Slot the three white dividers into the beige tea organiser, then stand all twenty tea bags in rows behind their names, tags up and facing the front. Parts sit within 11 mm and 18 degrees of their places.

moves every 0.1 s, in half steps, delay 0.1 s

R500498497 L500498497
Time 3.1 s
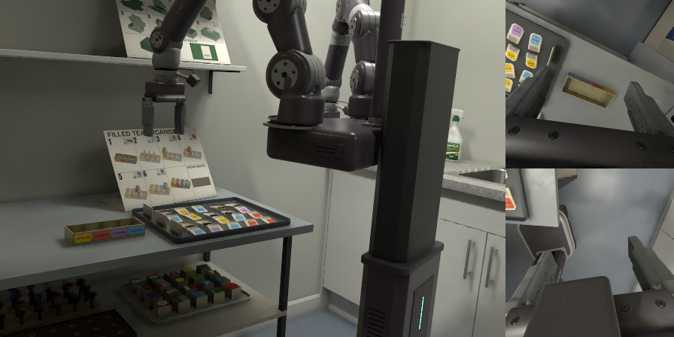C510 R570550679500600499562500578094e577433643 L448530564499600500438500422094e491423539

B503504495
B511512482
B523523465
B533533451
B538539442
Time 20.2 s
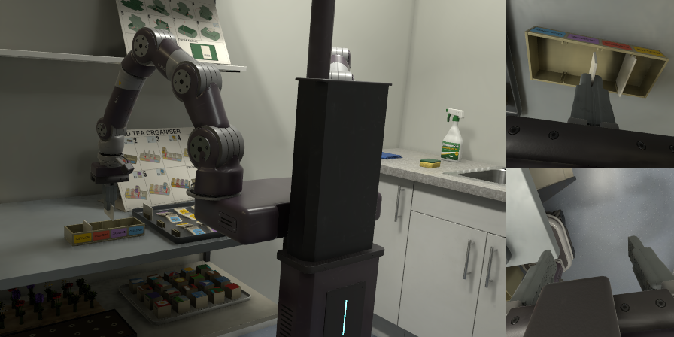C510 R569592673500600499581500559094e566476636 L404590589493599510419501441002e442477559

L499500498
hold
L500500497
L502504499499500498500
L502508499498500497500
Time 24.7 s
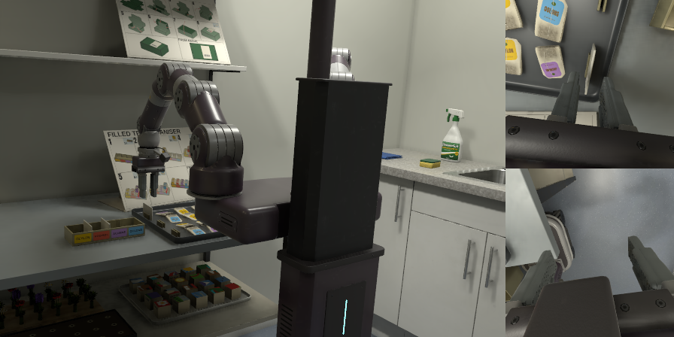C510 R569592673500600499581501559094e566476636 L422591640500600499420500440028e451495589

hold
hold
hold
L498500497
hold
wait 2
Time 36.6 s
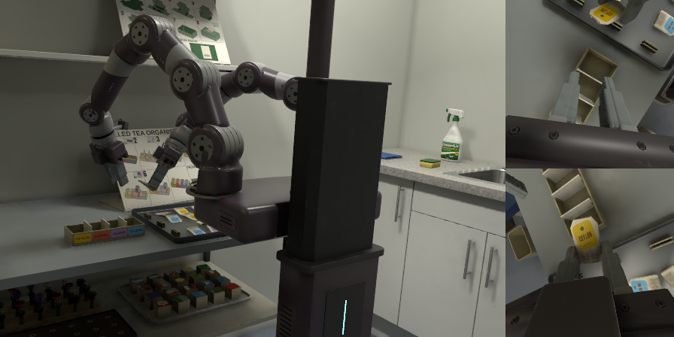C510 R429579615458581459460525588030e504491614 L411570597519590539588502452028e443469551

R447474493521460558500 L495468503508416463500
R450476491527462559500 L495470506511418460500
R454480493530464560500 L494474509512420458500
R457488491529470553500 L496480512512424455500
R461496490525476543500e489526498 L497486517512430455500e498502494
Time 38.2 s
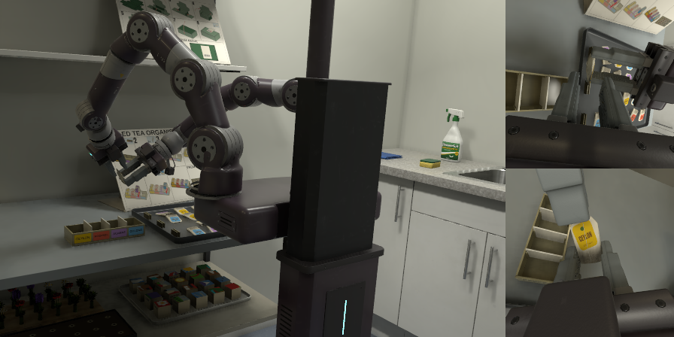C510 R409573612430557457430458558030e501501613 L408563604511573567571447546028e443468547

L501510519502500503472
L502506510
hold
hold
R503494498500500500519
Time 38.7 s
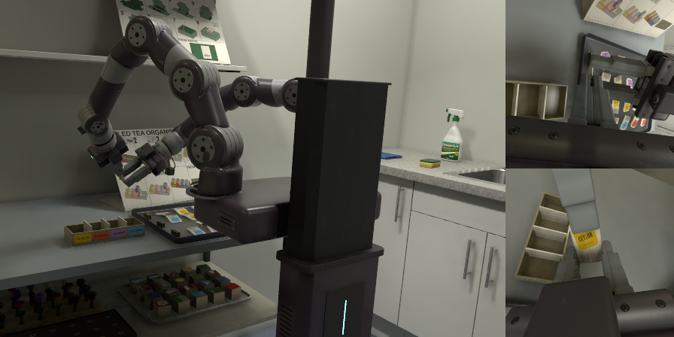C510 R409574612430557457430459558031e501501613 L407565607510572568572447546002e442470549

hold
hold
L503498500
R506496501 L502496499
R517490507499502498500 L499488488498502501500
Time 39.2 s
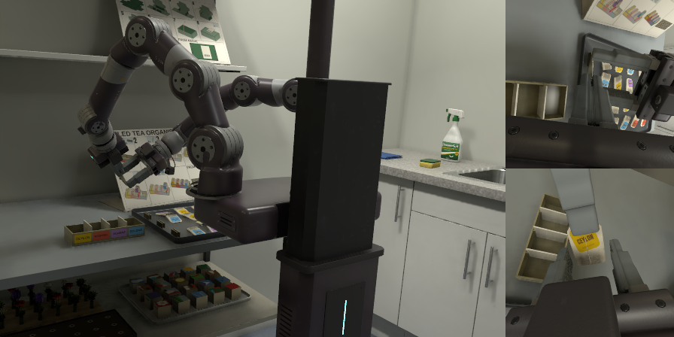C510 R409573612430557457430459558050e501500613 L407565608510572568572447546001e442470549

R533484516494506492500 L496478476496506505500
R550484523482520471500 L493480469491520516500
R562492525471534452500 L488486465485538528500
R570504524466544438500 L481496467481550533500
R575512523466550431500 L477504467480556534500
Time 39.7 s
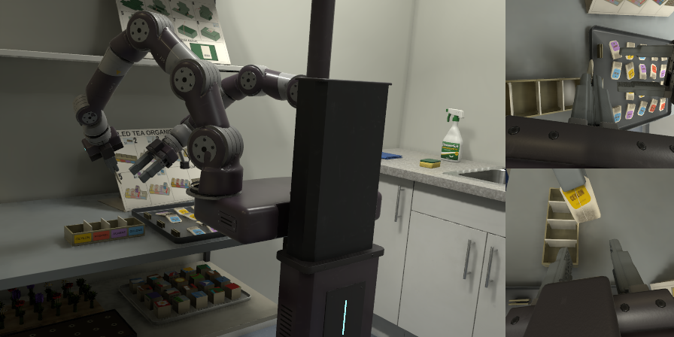C510 R420571617438567459435485575050e506493614 L405562601512579561586461534001e443468546

R578520524469556431500 L475510468480558534500
R582524523473560433500 L474512467480560534500
R588528524479564434500 L473514468480560534500
R590532525483568434500 L470518467479560532500
R589536523488572438500 L471520469477560530500
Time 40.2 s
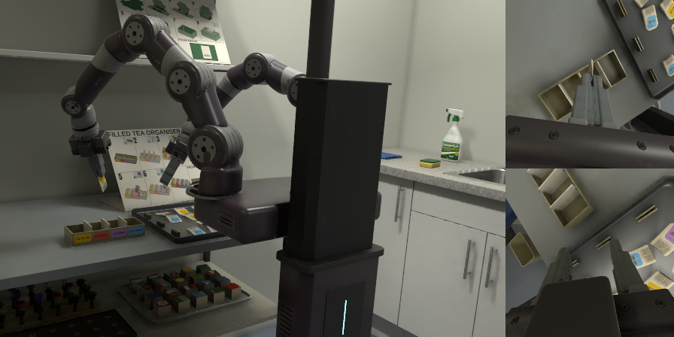C510 R441577623463587466489532594050e509484615 L397565593512591539599492488001e440470548

R587540520492574440500 L471522469477562530500
R584544519497576443500 L471524472479562529500
R581546519504578446500 L471526472478562528500
R575546516509578450500 L473532475477560526500
R565548513515576455500 L475536478478556525500
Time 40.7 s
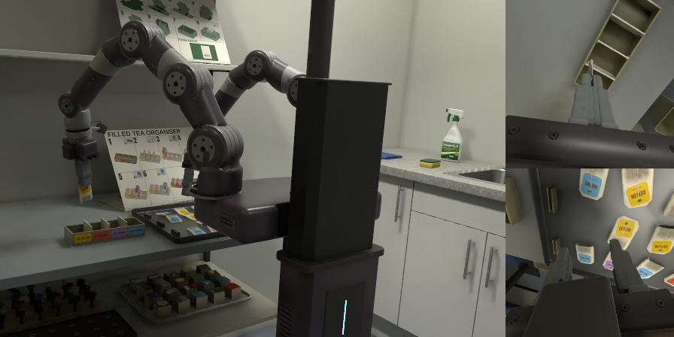C510 R462588627491597478564523573050e510482615 L388572585503599517578508437001e437473551

R549548507515560465500 L480540482485540518500
R534544503511542478500 L488542486490522510500
R518528502508522490500 L495528493
R510510500
L503498500501500502500
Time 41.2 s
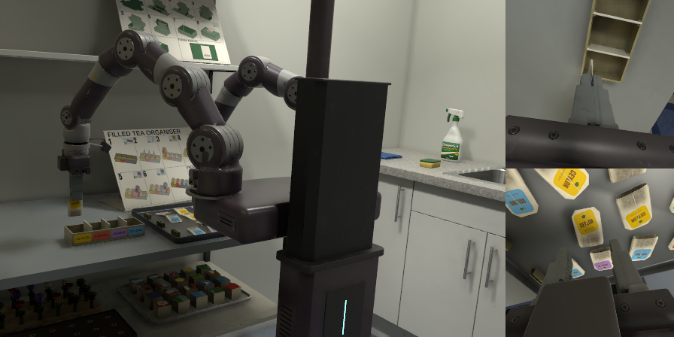C510 R471598629506599487591500542050e507486615 L384581582495600507559508420001e434478554

hold
hold
hold
hold
L503500500
L503504500498500501500
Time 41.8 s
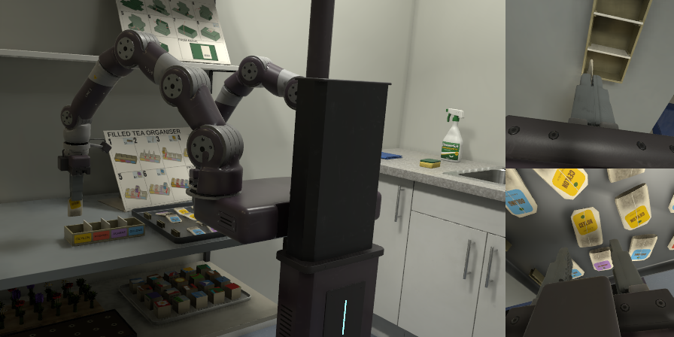C510 R472598629506599488591500542050e507486615 L384581582495600507559509420001e434478554

L503508500
L502510499
L502510499
L503508500
L503508500498500501500
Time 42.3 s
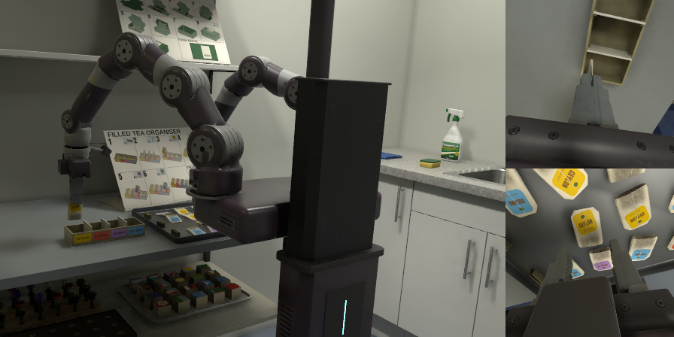C510 R472598629506599488591500542050e507486615 L384584582495600507559508420001e433479555

L503510500
L504510499
L503510498
L502510499
L502508499
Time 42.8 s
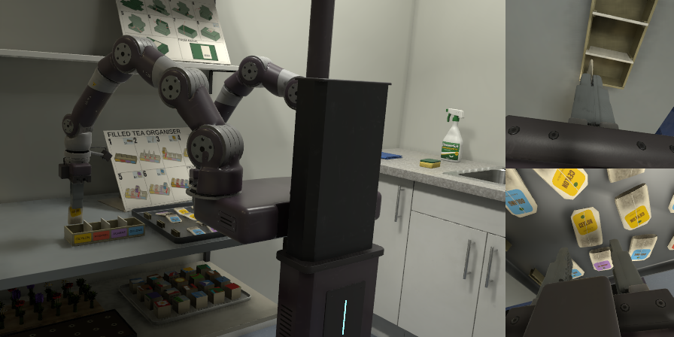C510 R472598629506599488591500542050e507486615 L384587582495600506559508420001e432481556

L503508500
L503508500
L503510500
L502510499
L502510499
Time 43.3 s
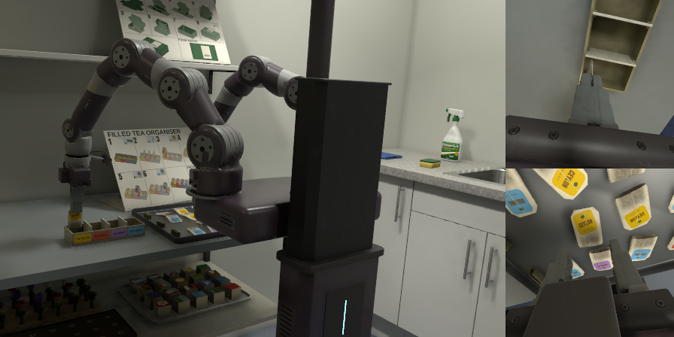C510 R472598629506599488591500542050e507486615 L384590582494600506559508420001e431483556

L503510500
L503508500
L503508500
L502510499
L503510500
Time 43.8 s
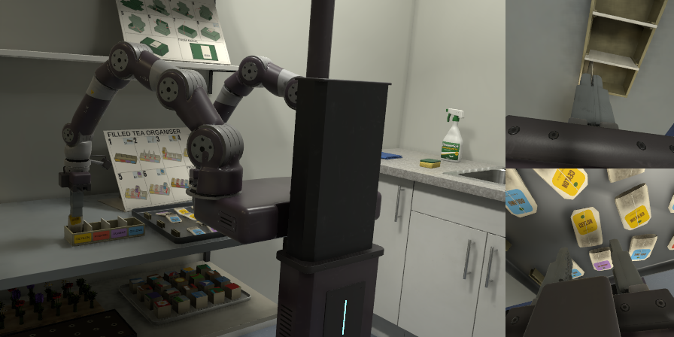C510 R472598629506599488591500542050e507486615 L384593583494600506559508420001e430485557

L501510502
L501508502
L502508499
L503508498
L503510498
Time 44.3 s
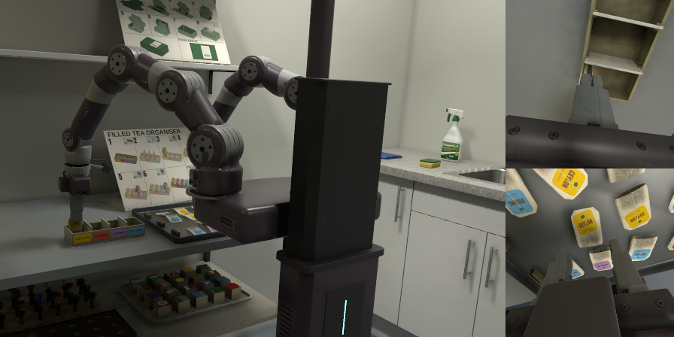C510 R472598629506599488591500542050e507486615 L384596583494600506559508420001e429487558

L503498500
hold
hold
hold
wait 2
R503510498
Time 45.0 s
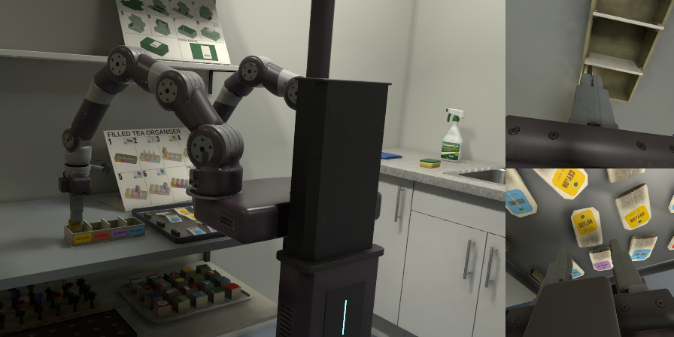C510 R472598629506599488591500542050e507486615 L384596583494600506559508420001e428487558

R504522495
R505538494
R505548494
R505542494 L502498499
R504528495500500500477 L502498499500500500510
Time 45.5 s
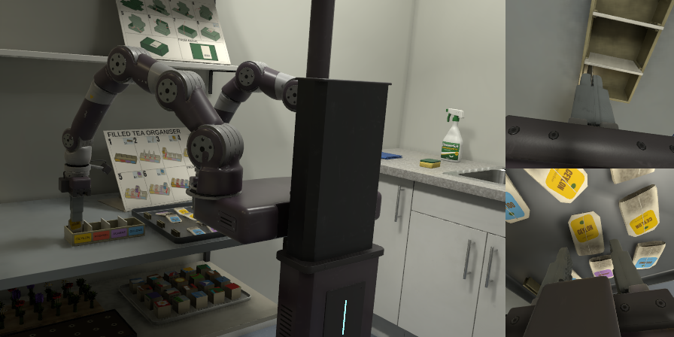C510 R472605627506599487590500543050e504491616 L384596583494600506559508420001e428487558

R503512498 L502498499500500500507
hold
hold
R503496500
R500484500498498501500 L503496500
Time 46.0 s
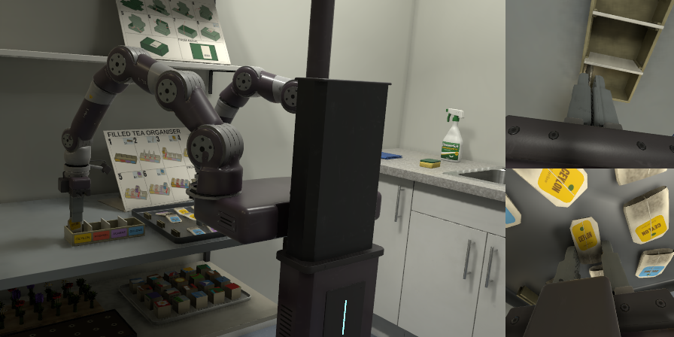C510 R472609627506599487590500543031e503494616 L384596583495600506559508420006e428487558

R496466498498492504500 L503490500
R488448496494474512500 L504468499502498499500
R475438493488454521500 L507448500503492498500
R463440492483436531500 L513440505508474490500
R452446490483426541500 L520442511513456481521
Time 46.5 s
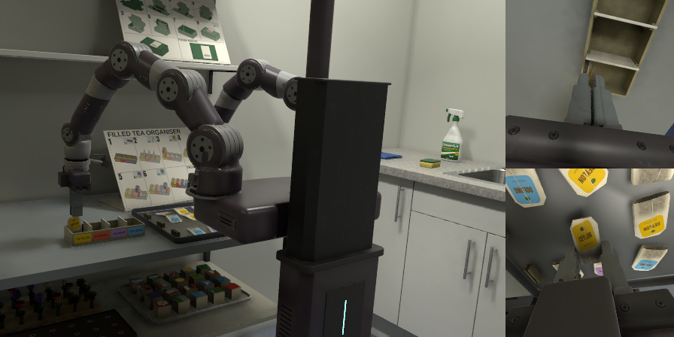C510 R469600626500599483581509558030e506488615 L384591583495600507561508421006e430484556

R442450490487422548500 L529450517519442475500
R435450487492422552500 L538456520521434471500
R432452487500426556500 L546458524521430468500
R429456486505428560500 L552456529521428468500
R429462486512430562500 L557456533520430466500
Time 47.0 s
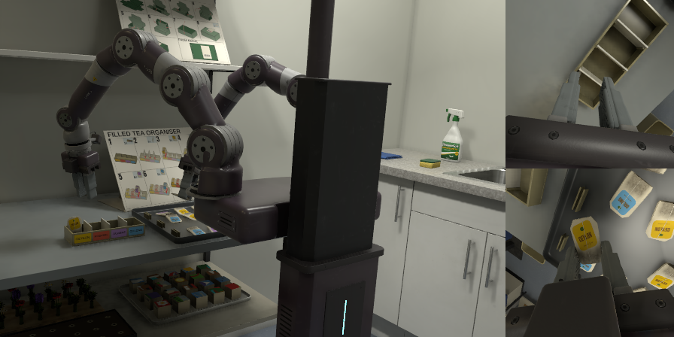C510 R453587624477592468517536592030e510485616 L392578587510597523592500462027e434477552

R428464487516434565500 L560458536521430463500
R430468488521438566500 L562460540522432462500
R433474488527440567500 L561464542521432461500
R439480486533444568500 L560468544521434456500
R444486486534450566500 L558476545521438456500
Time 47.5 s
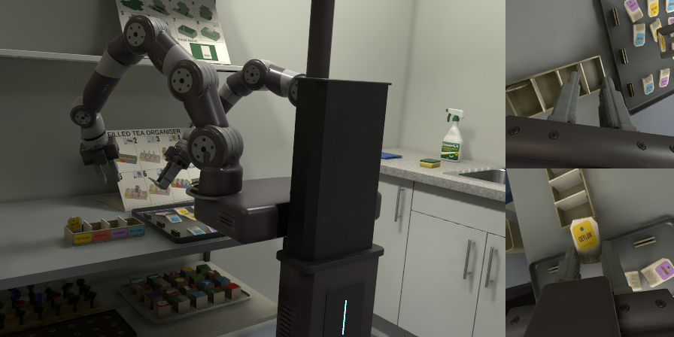C510 R434579621451577460446509584030e509489616 L407568596517586549593471520027e442470548

R454494486529464553500 L553490548517452461500
R466502487522476538500 L549502549513468469500
R481504491512488521500 L535508539508484480500
R492502496 L522510524504496492500
L511506509502502499500
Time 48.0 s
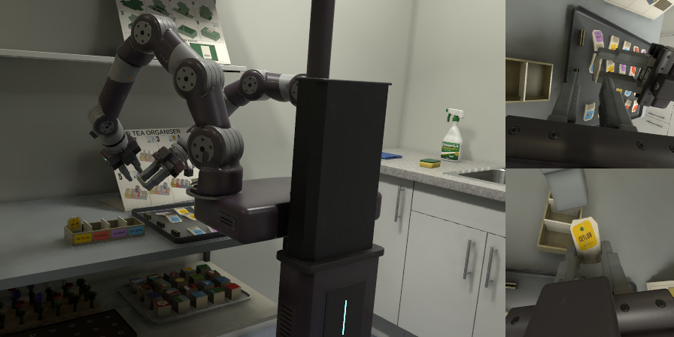C510 R423578618435564459429467562030e507496615 L419566607519574564568443545027e445469550

R503498498498500501500 L507500503
R504498499
hold
hold
L503502508
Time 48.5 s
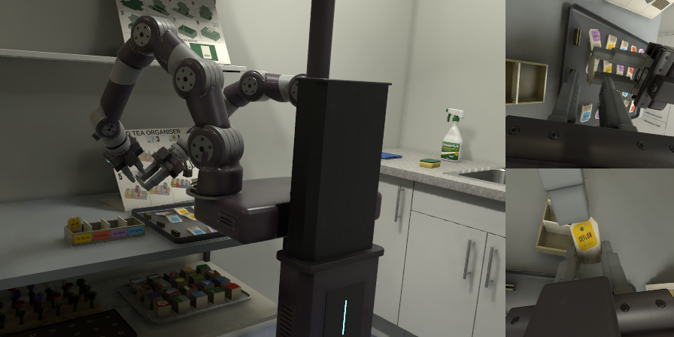C510 R423578617434563458429466561030e507497615 L420567609521573565567441545027e445470551

L503504515501498502500
L503508518502498503500
L503508518502498503472
L502504510501500502500
L502500503
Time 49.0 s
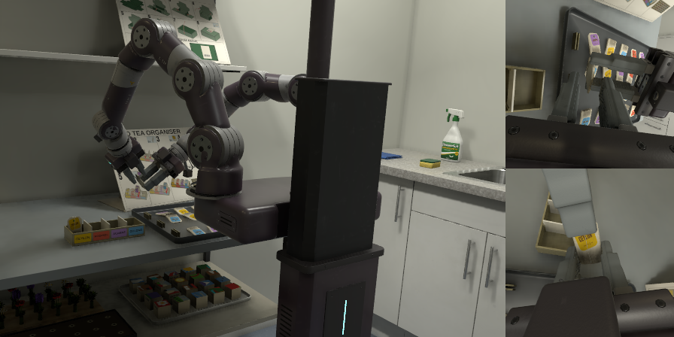C510 R423578618434563458429466561030e507497616 L420569612519573566568441545026e444471553

hold
R500496497501500502519
hold
R502498499500500500500
hold
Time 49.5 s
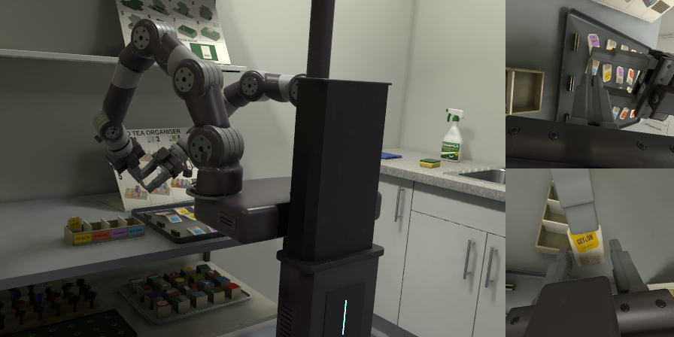C510 R423578617434563459429466561050e507497615 L420570613519572566568441544001e444472553

R506496501 L502496496
R515490507499502498500 L498490490500502503500
R525484514497506492500 L492482479497508507500
R538482527493516476500 L483480465494524519500
R551486538487530458500 L473482455489542532500
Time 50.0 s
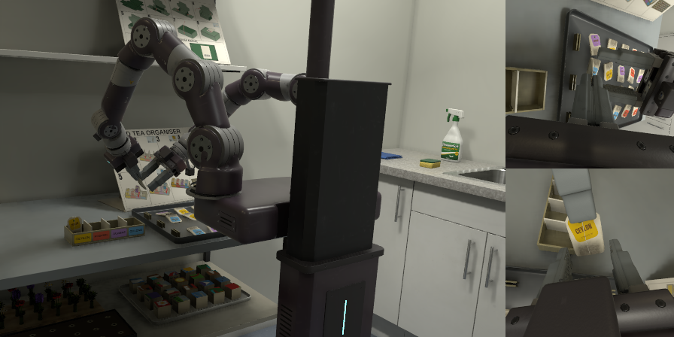C510 R425576619435564459429468563050e509494616 L419568611519573565570443543001e444470552

R559498546484544443500 L462490449485560542500
R561510552484554435500 L455498446482572547500
R561522555489562435500 L445506443478578549500
R563530559494568439500 L441510444477580548500
R561536560500574444500 L440516442475580544500
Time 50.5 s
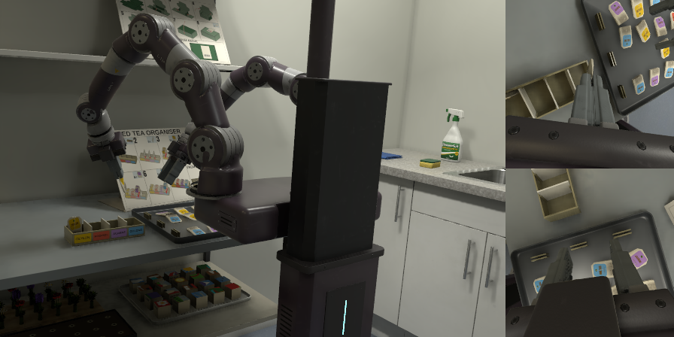C510 R439577631457586471455508589050e511486617 L408566598519587545598478502001e443469549

R558542559506580452500 L438520443474580543500
R552548557510584461500 L442526448473582541500
R544550552515584470500 L447530452473580538500
R534554542517574479500 L454536459476568532500
R522550531516560489500 L463542468483550524500
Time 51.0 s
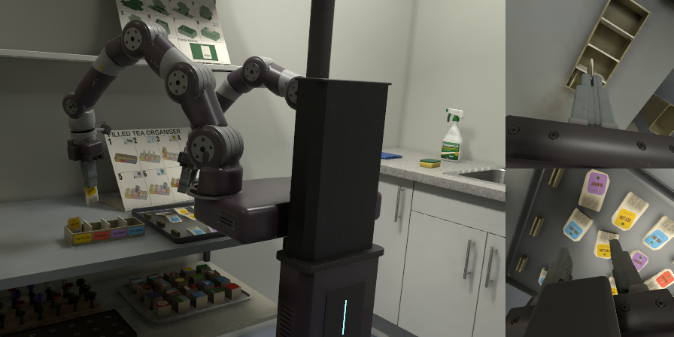C510 R453589645482598496528509595050e508487619 L392572584505599515577506437001e438473551

R513538518511538495500 L476534480489528515500
R506520508506518498500 L490522490
R505508504
L502500499
R503498500
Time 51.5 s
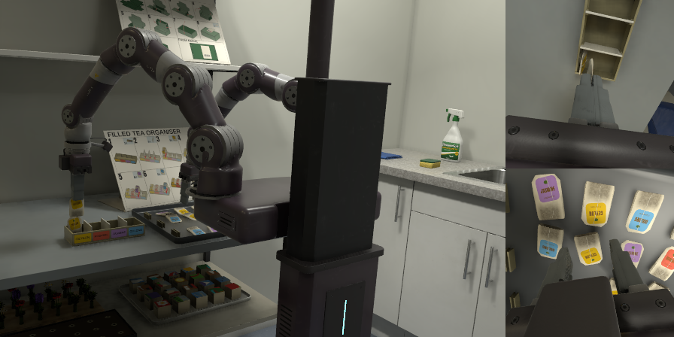C510 R456597650489599508556500583050e506491619 L386580580496600506559508420001e435477553

hold
R502500499 L503500500
R502510496 L504510499498502501500
R503522493498502501500 L504524499
R503538493 L504544499
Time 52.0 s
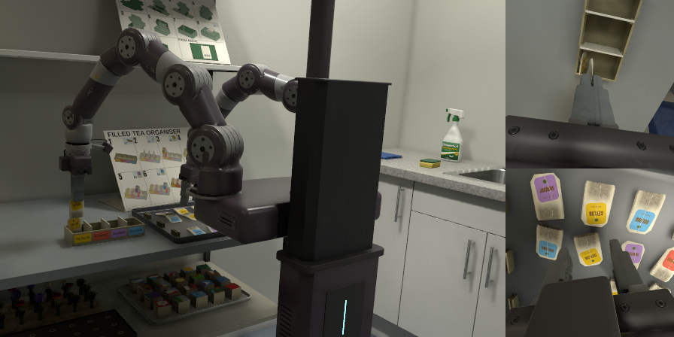C510 R456599649489599508556500583050e505492619 L386582580495600506559507419001e435477553

R501548494 L502556499501500502500
R499544498 L502556499
R499530498501500502500 L502546499
R502514499 L503528500
R504502499501500502477 L503510500500500500510
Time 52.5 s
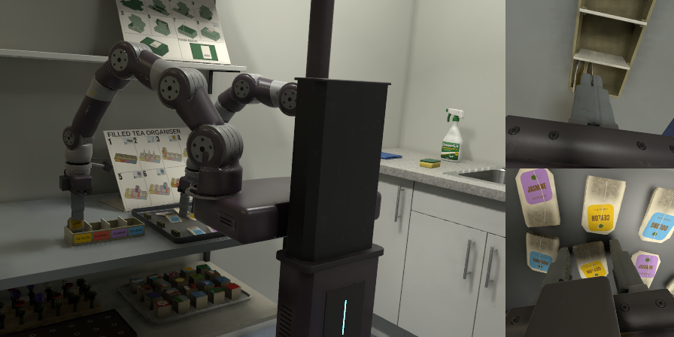C510 R456609649488599508557500582050e502499620 L386595580495600506559508419001e430485556

R504498499 L504502499500500500507
R502498499500500500500
hold
R502494499 L502496499
R502476499498502501500 L502494499
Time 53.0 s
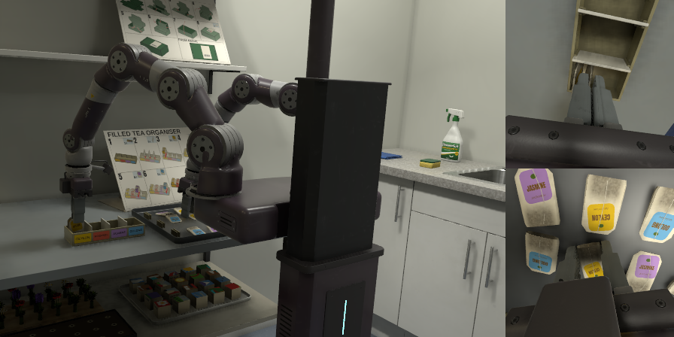C510 R456609648488599508557500582030e502499620 L386596580495600506559508419006e429486556

R497454495494508502500 L503486500
R486438488483528507500 L506460501502496499500
R474434477471546511500 L508434504505486497521
R461434469459560514500 L515428514514462488500
R449436462454566518500 L523440523523438477500
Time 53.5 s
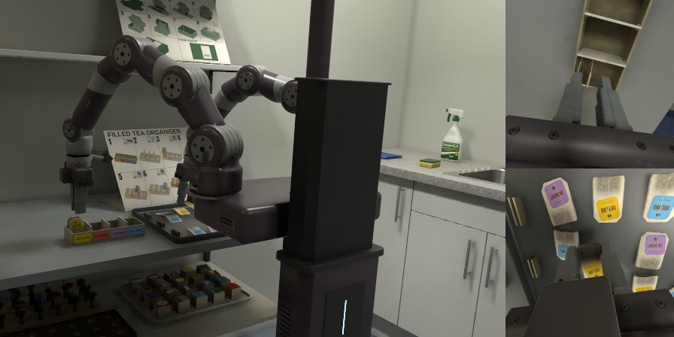C510 R452596645483599497574514566030e505493619 L387587581496600508565509424028e432481555

R437438456451566520500 L533446533527422469500
R431440453446564521500 L541446542529418465500
R428444453444562522500 L549444553531418464500
R428450453444562522500 L554444560531418461500
R429456454443560523500 L555446564531420457500
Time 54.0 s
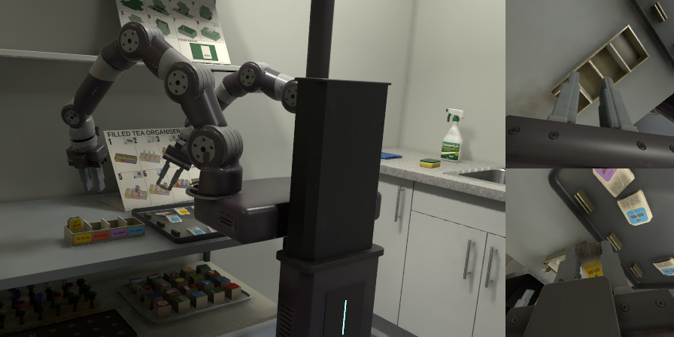C510 R434582634458586472590545501030e506490620 L397573591510593535599495484027e437474550

R430464459441558524500 L555452569531424454500
R436474464442552521500 L553462573532428451500
R445486470448544519500 L550474572529434451500
R462494480466528514500 L543492568522456462500
R478498489483514507500 L535506561513480476500
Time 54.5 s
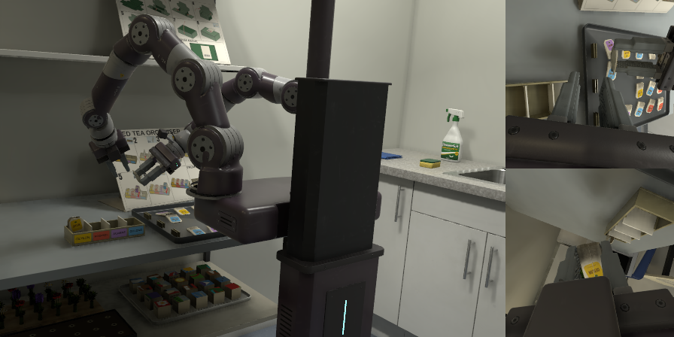C510 R418575625431563464570546445030e504495619 L409564607514577562583457536027e444469549

R491500494 L522508538506496488500
hold
R503498498 L504498499503500500500
L503498498
hold
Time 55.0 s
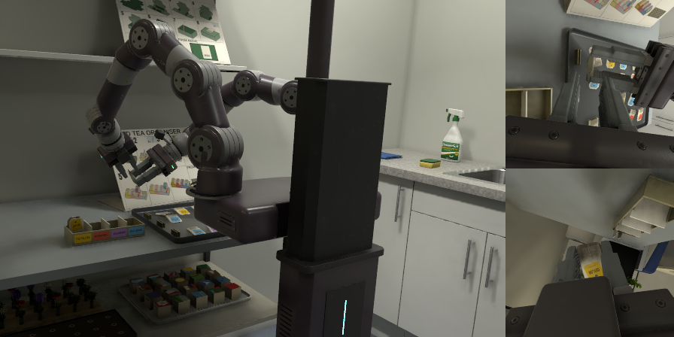C510 R415576624427558464565543438030e503496619 L414566615516572568574446539027e443472553

L502500503
L500502510503498500500
L499504516504498502500
L498508518504498502500
L500510517504498502472
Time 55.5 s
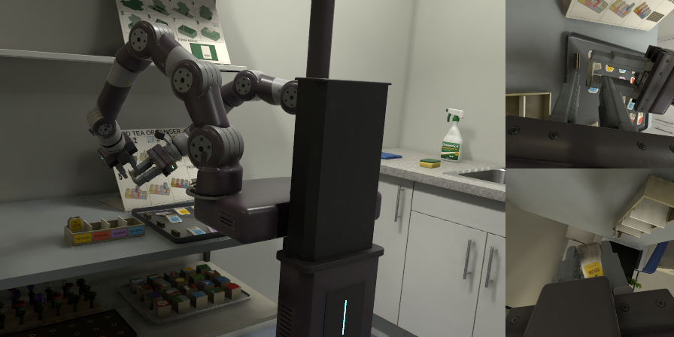C510 R415576624427558464565543438030e503497619 L413567617515571569574446539027e443473554

L502506510
hold
hold
R500494497500500503519
hold
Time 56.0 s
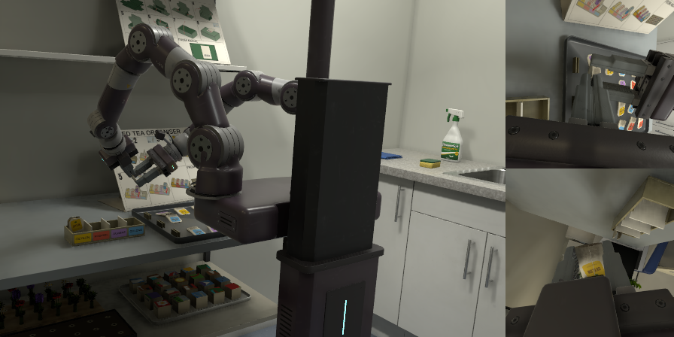C510 R415576624427558464565543438034e503497619 L413568619514570570575446539001e442474555

R502496499
R504498499500500500500
R506496501 L500496497
R517490507502498499500 L497488485500502503500
R533484519508496497500 L494478470497510510500
R548486534522482490500 L487478453490530524500
